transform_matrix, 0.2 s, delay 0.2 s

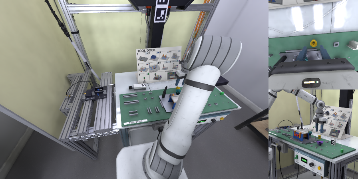R 495 -312 84, -1 0 -100, 1 -100 0, 46. Camera 5 137 562, 71 -12 -70, -16 -99 0
matrix: 1.000 0.009 -0.007 0.495 0.009 -1.000 -0.001 -0.312 -0.007 0.001 -1.000 0.084; gripper: 0.046

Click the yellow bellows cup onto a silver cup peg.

matrix: 1.000 0.009 -0.002 0.500 0.009 -1.000 -0.004 -0.315 -0.002 0.004 -1.000 0.066
